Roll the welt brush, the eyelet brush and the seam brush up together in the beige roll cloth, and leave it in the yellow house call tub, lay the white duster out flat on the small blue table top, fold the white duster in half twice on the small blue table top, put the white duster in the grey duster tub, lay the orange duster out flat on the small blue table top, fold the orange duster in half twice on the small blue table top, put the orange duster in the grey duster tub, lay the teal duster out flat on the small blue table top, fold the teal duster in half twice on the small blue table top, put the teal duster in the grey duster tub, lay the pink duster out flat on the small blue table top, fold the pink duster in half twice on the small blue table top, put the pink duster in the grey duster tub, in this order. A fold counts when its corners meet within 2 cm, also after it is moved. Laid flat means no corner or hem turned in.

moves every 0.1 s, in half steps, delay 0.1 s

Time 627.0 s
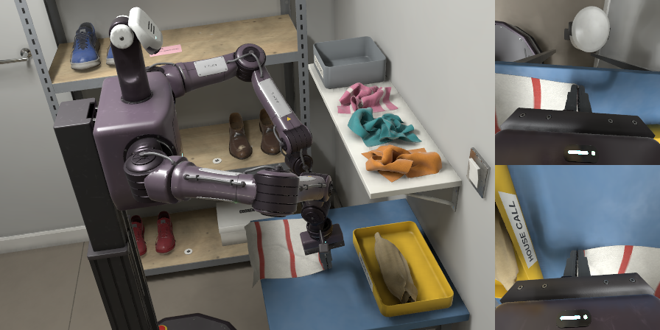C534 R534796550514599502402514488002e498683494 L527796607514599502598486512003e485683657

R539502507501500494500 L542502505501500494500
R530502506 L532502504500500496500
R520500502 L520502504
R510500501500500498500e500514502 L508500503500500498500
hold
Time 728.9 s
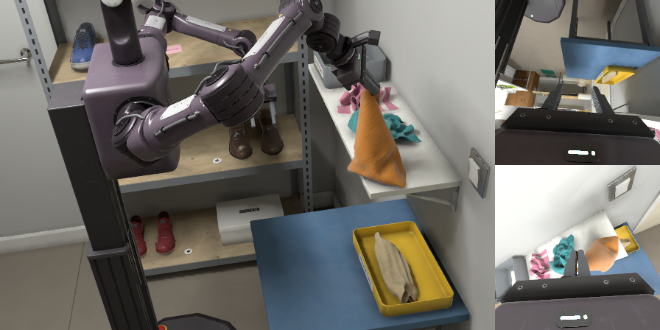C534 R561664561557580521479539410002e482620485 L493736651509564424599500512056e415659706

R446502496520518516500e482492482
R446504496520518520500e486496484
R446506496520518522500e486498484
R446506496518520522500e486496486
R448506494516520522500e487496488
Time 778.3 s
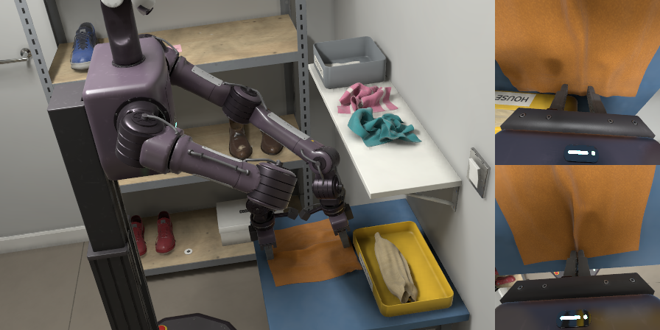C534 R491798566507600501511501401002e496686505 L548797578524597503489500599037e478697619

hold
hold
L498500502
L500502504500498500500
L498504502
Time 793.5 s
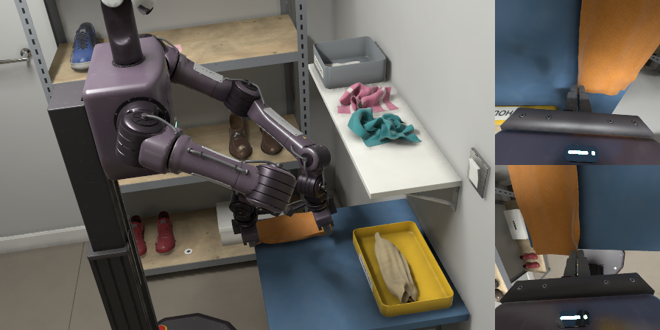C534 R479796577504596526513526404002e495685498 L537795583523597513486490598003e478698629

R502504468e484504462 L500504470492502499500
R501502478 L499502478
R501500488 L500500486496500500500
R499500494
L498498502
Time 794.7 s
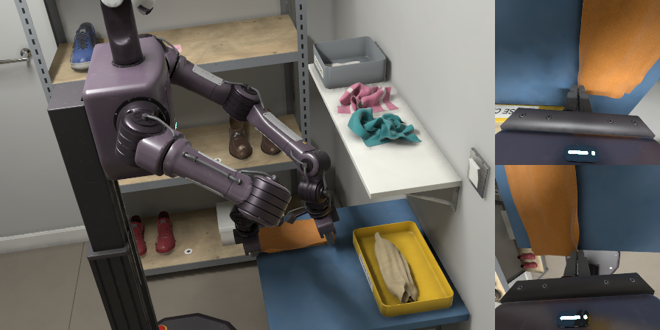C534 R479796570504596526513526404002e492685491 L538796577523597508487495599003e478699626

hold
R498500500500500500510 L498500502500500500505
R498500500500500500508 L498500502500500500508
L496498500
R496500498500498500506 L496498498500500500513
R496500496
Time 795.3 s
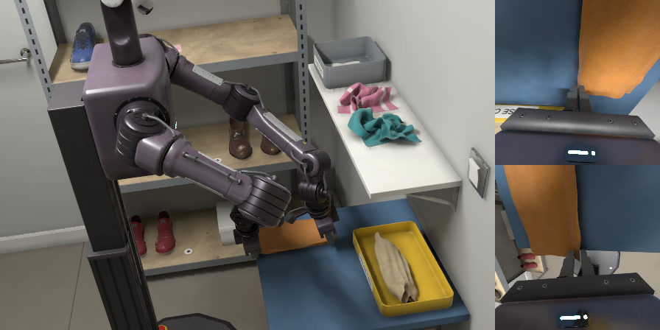C534 R479797569504596526513526404010e492685491 L538796576523597508487495599011e478699625

R498498496500500500511 L498500496500500500510
R498498496 L498498496
R498498496500500500513 L499498494
R498498496 L499496494
R499498494500500498515e491504487 L499496492498500498504
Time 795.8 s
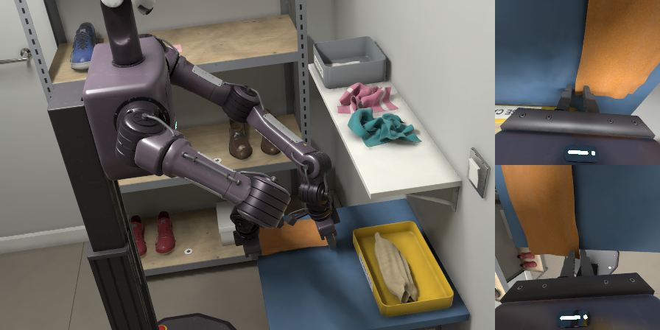C534 R479797568503596526513526404010e492684489 L538796574523597508487494599021e478699623

R499496492 L499494492
R499492490500500500500 L497490492500502500500
R501484490502504500500 L496484496498506500500
R505478489504510500500 L495478505496512500500
R509472491506518501500 L492472515494522499500
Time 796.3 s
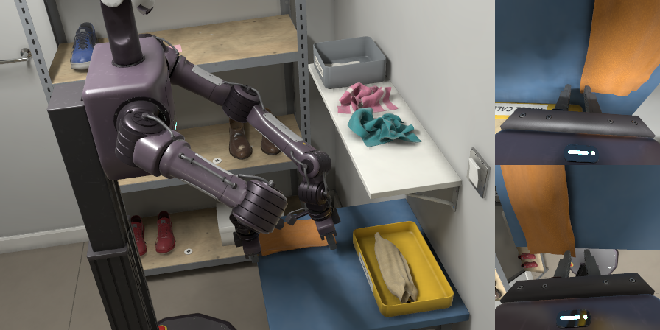C534 R480794564505596528510527404025e489683484 L538793573524597506492496600025e479698625

R511468495508526503497 L490468519492530499497
R510472497508530503500 L487474525492534499500e508484567
R512480499508530501500 L487482527492534499500e505484563
R518488502510528503500 L487490529492534497500e496488564
R522494503509528505496 L486496533493534495496e492490564
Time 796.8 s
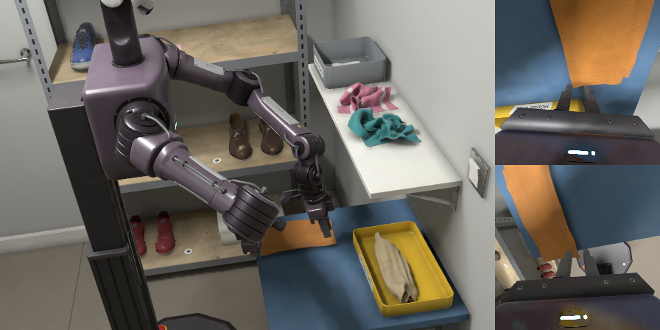C534 R485787563510594534484535408022e485681476 L535788579525596491523503597022e479694645

R526496505507530507500 L487500539493534495500
R527494507509530509500 L487500543491532495500
R529496507509528511500 L485498545491532495500
R531496508509528511496 L485498545491534495496
R532496506509530513500 L484500546493534495500
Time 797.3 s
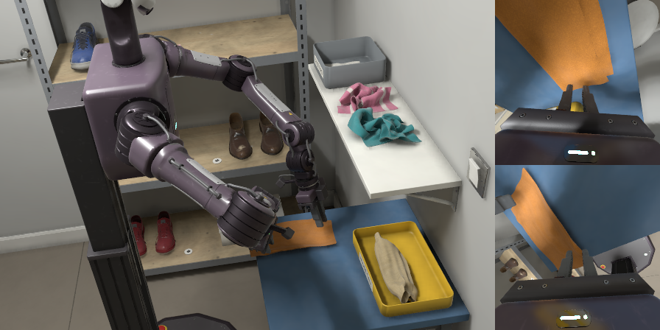C534 R493786565512592538456539419014e483682474 L532788590524594475553509584014e475691663

R534496506509530513500 L484500548493532493497
R536496506509528513500 L484498550491532493500
R536496506510528515495e505500507 L484498550491534493500e479480544
R536496506510528515500 L484498550491534491500e481478538
R539496507509528513500 L484500552493532493497
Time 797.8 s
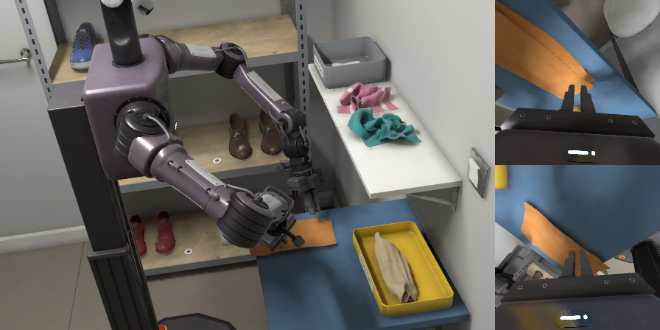C534 R503786566510590543430537439008e483682474 L528788604521590461578510562011e468686677

R538498506508528515500 L483500554493532493500
R538498506510528515500 L484498552491532493500
R534496506509526513500 L484498546493528493500
R530496506507522511492 L487498539495524493493
R520498502505514509500 L489500529496518496500
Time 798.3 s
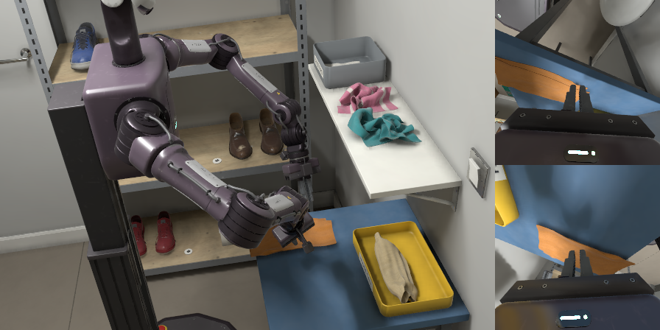C534 R514785568510587548413531462008e483684475 L524788617514585450592507538000e462683684

R512498499503508506500 L494498517496510498500
R504498500502504502500 L497498508
hold
hold
hold
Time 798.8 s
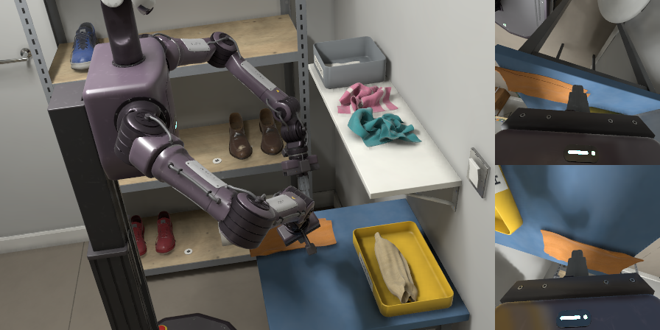C534 R515785569509587548411529466000e483685476 L523788620512584448594507534000e461682685

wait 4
L498500498
hold
hold
hold
R507500509502504502500 L499500494498504498500
R518502522505506505500 L498502486496508496500
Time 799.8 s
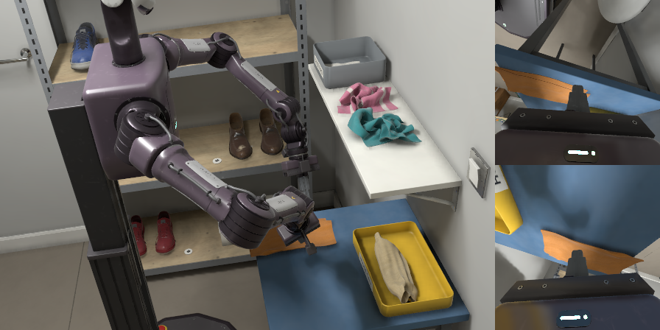C534 R516785569509587549410529466000e483685476 L523788619512584448594507533000e462683685

R530506540507510507500 L499506478495512495500
R542508551509514509500 L499508472493514495500
R549508560511516511500 L500510466491516493500
R551512564511516513500 L498512464491516491500
R551512564511514511500e523522575 L500512464493516491500
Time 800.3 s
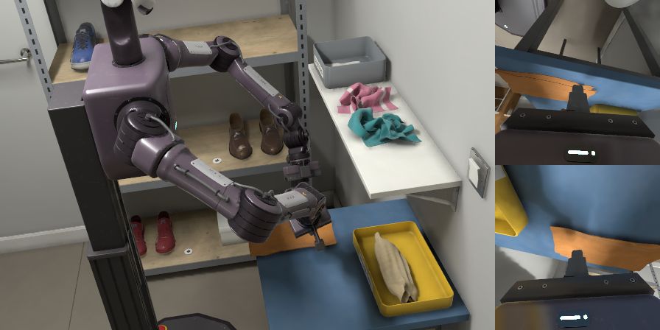C534 R527788582508583555405523479000e489691490 L524790612510580441598503520000e465686680

R545512560509512509500e518518573 L500512468493514493500
R535510548505510505500e513516564 L499510474495508495500
R524512537 L498508484498504498500
R519514528502502500500 L499508488
R513516524 L497510490
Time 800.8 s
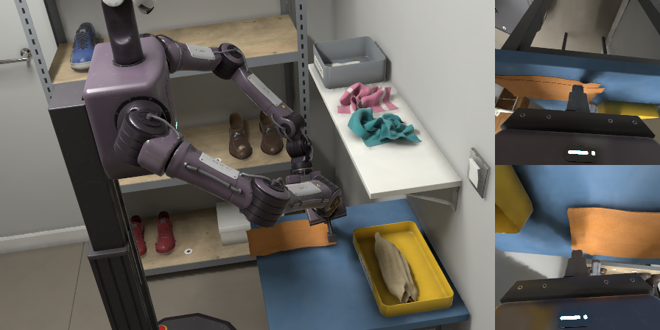C534 R537792596507581559402517488000e492695506 L524794605508577436599500511000e467689675

R512516520 L499508492
R508514517 L501508494
R505510513 L499506494
R501506508
R500502502 L498500498
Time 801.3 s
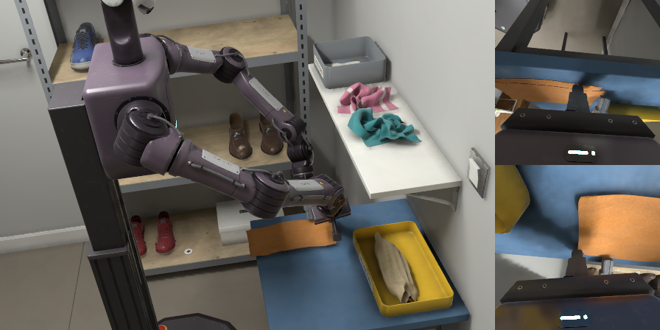C534 R540796601507580559402517489000e492698514 L524796604508577436599500511000e468691674

R498500500
hold
hold
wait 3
R498496496
hold
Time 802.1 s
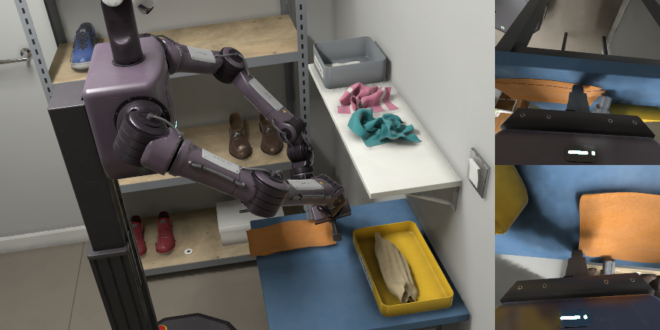C534 R540796602507580559402517489000e492698514 L524796604508577436599500511000e468691674

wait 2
L498500498
L498502496
L498502496500500502500
hold
L496502498500500500500
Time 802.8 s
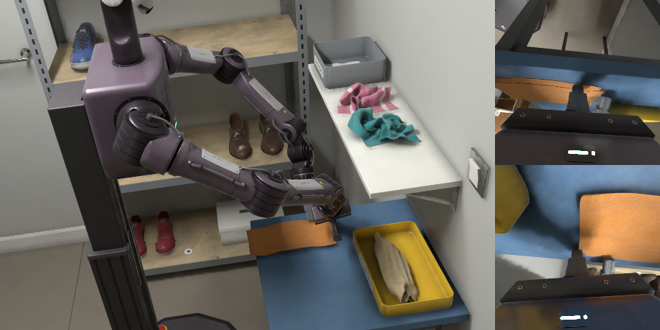C534 R540796601508580559402517489000e492698514 L524796603507577436599500511000e468691673

hold
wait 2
R498500500
R498502500
R496504502
R496502502
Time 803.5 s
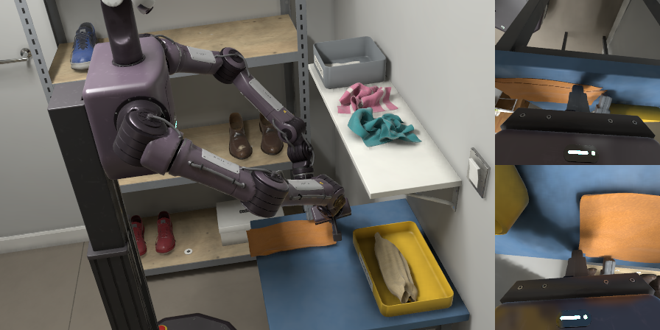C534 R541797602508580559402517489000e492698515 L524796603507577436599500511000e468691673

R496502502498500500500
hold
hold
hold
hold
R498502504
